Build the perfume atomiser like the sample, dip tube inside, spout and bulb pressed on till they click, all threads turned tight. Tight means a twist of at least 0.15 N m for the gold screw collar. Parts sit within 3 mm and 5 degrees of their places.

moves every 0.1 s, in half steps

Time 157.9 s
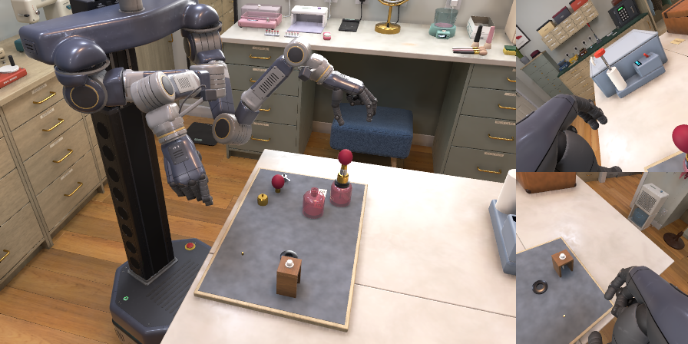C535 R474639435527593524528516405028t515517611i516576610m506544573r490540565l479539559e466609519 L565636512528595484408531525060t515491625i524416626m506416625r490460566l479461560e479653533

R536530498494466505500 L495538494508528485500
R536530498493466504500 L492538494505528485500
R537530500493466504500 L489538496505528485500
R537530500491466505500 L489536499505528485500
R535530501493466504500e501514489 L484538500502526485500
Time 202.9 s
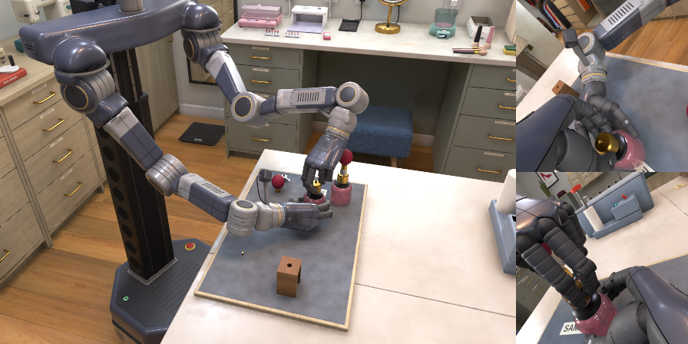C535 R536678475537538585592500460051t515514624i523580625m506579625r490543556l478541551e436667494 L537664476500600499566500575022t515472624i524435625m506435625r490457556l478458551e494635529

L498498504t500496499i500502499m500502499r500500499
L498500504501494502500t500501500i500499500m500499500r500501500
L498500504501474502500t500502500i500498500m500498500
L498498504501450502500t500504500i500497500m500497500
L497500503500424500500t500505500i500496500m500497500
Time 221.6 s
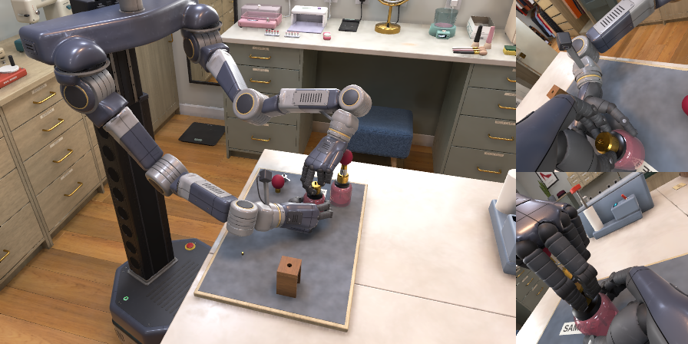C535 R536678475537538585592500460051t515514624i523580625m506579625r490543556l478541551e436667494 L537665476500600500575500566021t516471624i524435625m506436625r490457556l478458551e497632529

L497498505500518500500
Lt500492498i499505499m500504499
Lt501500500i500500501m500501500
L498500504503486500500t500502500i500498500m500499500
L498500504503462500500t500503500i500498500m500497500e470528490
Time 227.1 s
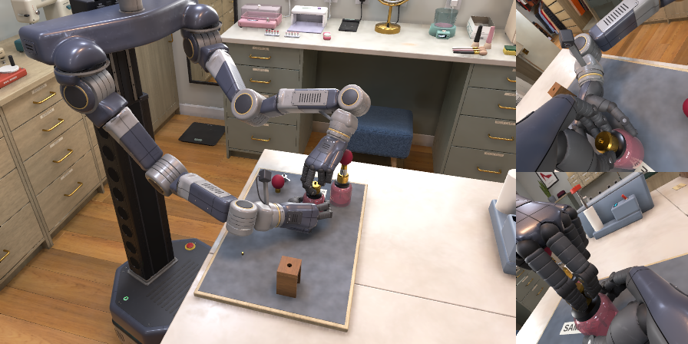C535 R536678475537538585592500460051t516514624i524580625m506579625r490543556l478541551e436667494 L537665476500600500571500571021t516471624i524434626m506435625r490457556l478458551e494633528

Rt502546484 L497498503500532500500t499483495m500508497
L497498503500526500500t498484495m500507497
Lt496485496i498511497
Lt496486496m500506498
Lt495486496
Li499511497m501505498
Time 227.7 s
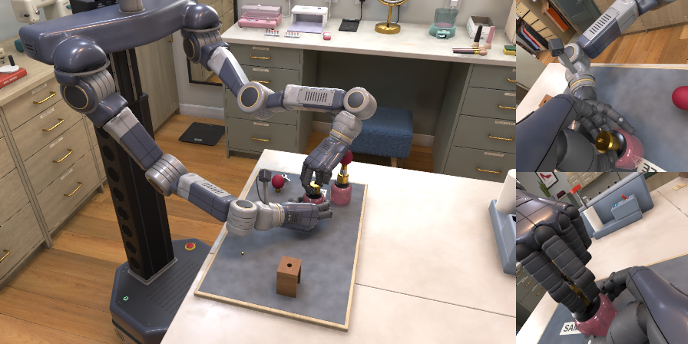C535 R536678475537538585592500460051t516514624i524580625m506579625r490543556l478541551e436668494 L537665476500600500580500560021t517471624i524434626m505436625r490457556l478458551e498629529

Lt497492498i499506499m501503499
Lt500499500i500501500m500501500
Lt500501500i500499500m500499500
Lt500503500i500498500m500497500
Lt499504500i500497500m500496500
Lt499507500i499494500m500493500r500501502l500501501
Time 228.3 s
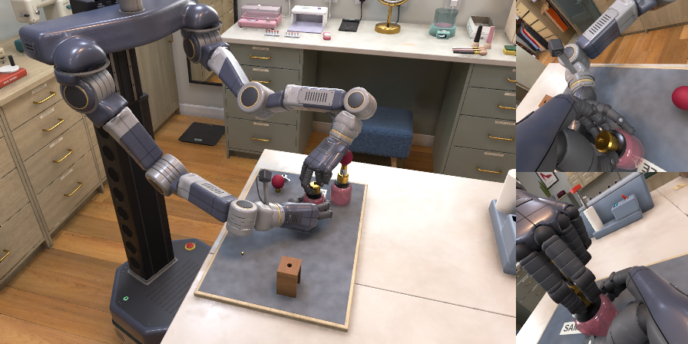C535 R536678475537538585592500460051t515514624i524580625m506579625r490543556l478541551e436667494 L537665476499600500580500560028t518474624i524431626m505432625r490457556l478458551e498628529

Lt498505500i499495499m501493500r500502504l500502504
Lt498504500i500497499m501496500r500504505l501503504
Lr500502506l501501505
Lm500501500r500500504
Lr500499503l500500503
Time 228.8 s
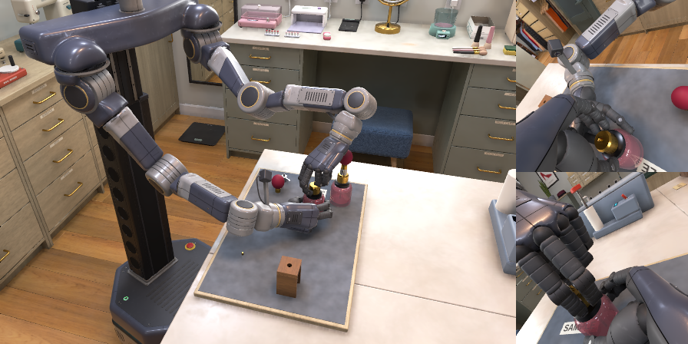C535 R536678475537538585592500460051t515514624i524580625m506579625r490543556l478541551e436667494 L537665477499600500580500560038t516480624i524426625m506426625r490460563l479461557e498628529

Lr500500502
L497494503i500501500r500500502l500500502
L497486503r500500502
L495478504499502498500t499499500i499500500
L494478508t500492499i499503500m500503499r499500500
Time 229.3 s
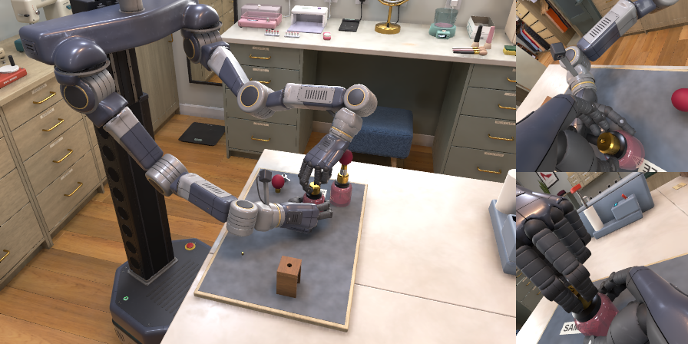C535 R536678475537538585592500460051t515514624i524580625m506579625r490543556l478541551e436667494 L537662477500600500580500559038t515480624i524427625m506427625r490460566l478461559e498628529

L494478511t500498500i500502500m500502500r500500501
L492480512499502498500t500494499i500503500m500503500r500500499
L495478512t501485496i500508498m500508498r500500497l501500498
L499476511499500498500t500499500i500501500m500501500r500501500l501500500e525514526
L496478511499500498500t500492498i500505499m500504499r500500499l500500499e548530551
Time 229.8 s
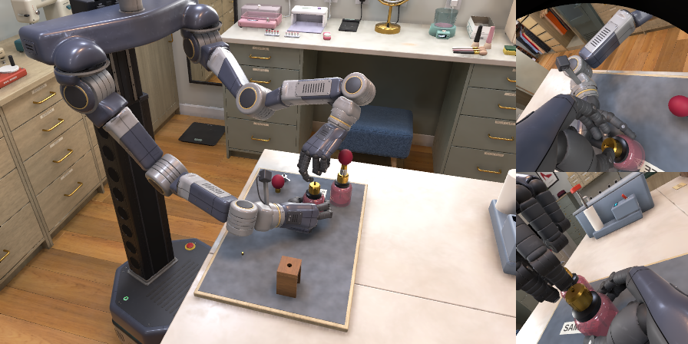C535 R536678475537538585592500460051t515514624i524580625m506579625r490543556l478541551e436667494 L536656479502600499581500559018t516467622i523434624m506434624r490460564l479461558e499630530

L495486518497502500500t499509502i500497501m500497501r500500502l500500501e555532566
L487490522497504500500m500498501l500500501e557524567
L483494523498504501500e540518555
L484494522498504501500e523512536
L487490519497504500500e518506527
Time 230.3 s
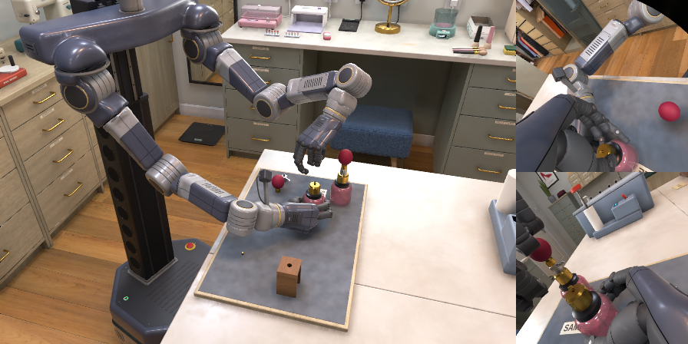C535 R536678475537538585592500460051t515514624i524580625m506579625r490543556l478541551e436667494 L533653484502600497583500556029t515475624i523431625m506431625r490460566l479461559e510637545

L487490519497504500500e517504528
L489490521497504500500e518502527
L490490522499504498500e517502528
L482498540496506498500e519516549
L464510569492512497500e519538582
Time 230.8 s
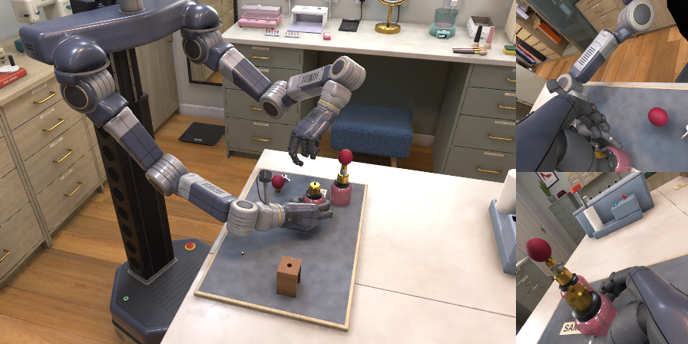C535 R536678475537538585592500460051t515514624i524580625m506579625r490543556l478541551e436667494 L530651491504600494586500552030t515475624i523431625m506431625r490460566l479461559e515640556

L458528585490516495500e509552596
L459548584492516497500e498554598
L464564571492514497500e491546596
L469574559493512498500e485536593
L477564544496510498500e487522573
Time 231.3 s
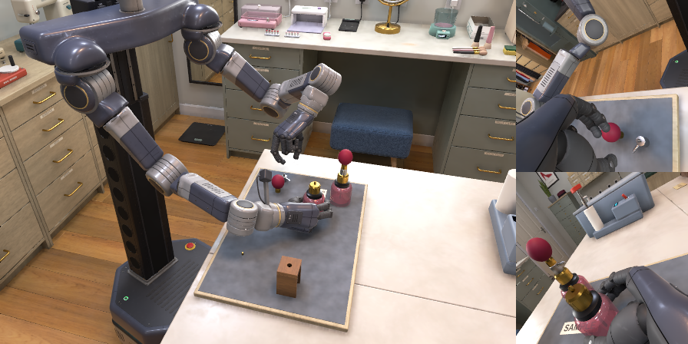C535 R536678475537538585592500460051t515514624i524580625m506579625r490543556l478541551e436667494 L520666511507599485592500540030t515475624i523431625m506431625r490460566l479461559e514654583

L484544527497506500500e493510549
L491524514e497502527
hold
hold
hold
hold
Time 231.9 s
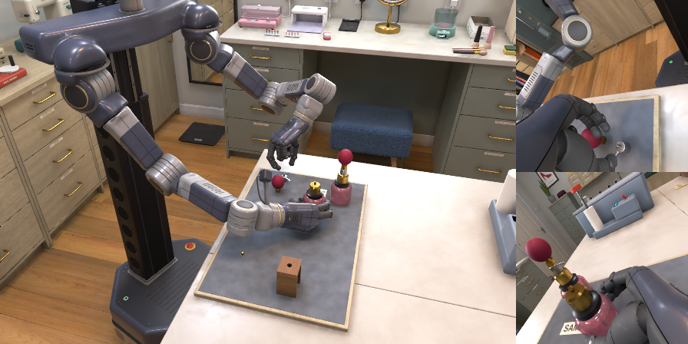C535 R536678475537538585592500460051t515514624i524580625m506579625r490543556l478541551e436667494 L518672515506599484593500537030t515475624i523431625m506431625r490460566l479461559e512655590

hold
Rt505546484 L497500500
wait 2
L497500500m500501500
Rt503539489i499479496m500480494l500501499 L497506500t500498500
Rt502532493i499483497m500484496 L497516500t501493499i500503500m500503499r500500498l500500499e502496509
Rt502527495i499485498m500486497 L498528501t500499500i500501500m500501500r500500499l500501500e505494517
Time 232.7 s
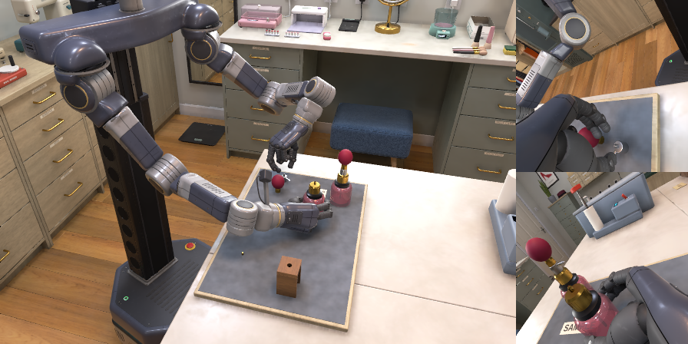C535 R536678475537538585592500460051t515513624i524580625m506579625r490543556l478542550e436667494 L518675514506599484593500537025t515472624i523432625m506433625r490460565l478461559e512655591

Rt501524496i499487498m499487497 L500536500t500494499i500503499m500503499r500500499l500500499e498504513
Rt501522496i499488498m499489497 L500536500t500501500i500501500m500500501r500500501l501500501
Rt501521497i499489498m500490497 L497530500t500495499i500503499m500502499r500500499l501500499
Rt501520498i499490499 L496520501t500503501i500500501m500499501r500500501l500500501
Rt501519498m500491498 L498510501
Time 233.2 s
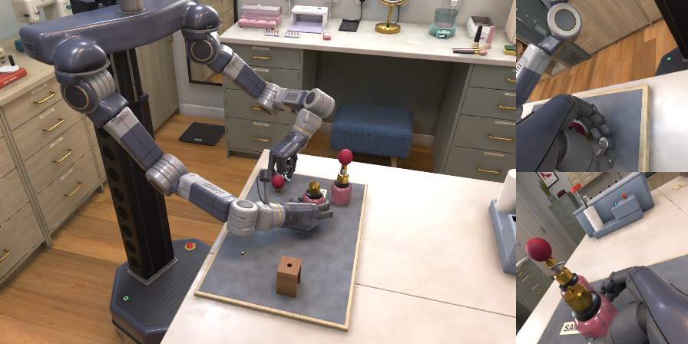C535 R536678475537538585592500460052t515512625i524580625m506579625r490543556l478542550e436667494 L518683515506599484593500537022t515471624i523434625m506433625r490460565l479461559e510658593

Rt501519498i499491499 Ll500500501
Rt501518498m499492498 L497500500
Lt500496500i500505500m500505500
Lt500495500i500506500m500506500
Lt500495500i500506500m500506500
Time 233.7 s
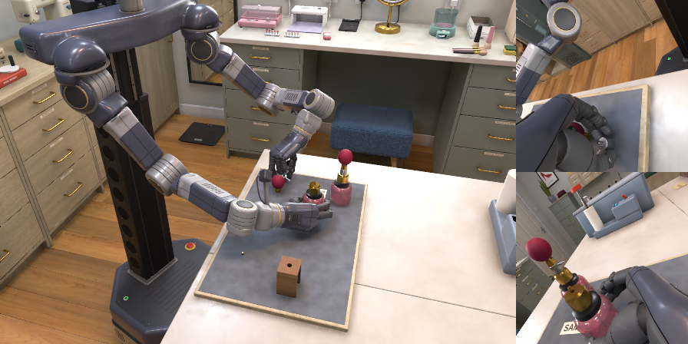C535 R536678475537538585592500460052t515512625i524580625m506579625r490543556l478542550e436667494 L518683514506599484593500537017t515469624i524437626m506438626r490460566l479461560e510658593

Rt501517498 Lt500496500m500504499
Ri500491499 Lt500496499i500504499l500500499
Lt501491497i499506498m500505498r500500498l500500498
Lt501487495i499508497m500507497r500500497l501500497
Lr500500497
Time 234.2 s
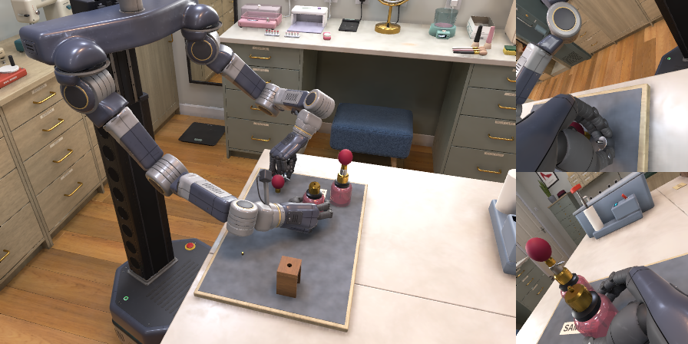C535 R536678475537538585592500460052t515512625i524580625m506579625r490543556l478542550e436667494 L518684514506599484593500537010t516465623i524441625m506440625r490460564l479461557e510658593

Lt500493498i500504499m500505498r500500497l501499497
Lr500500497
Lr500500497l500500498
Lt500492498r500500497l500500498
L498496501
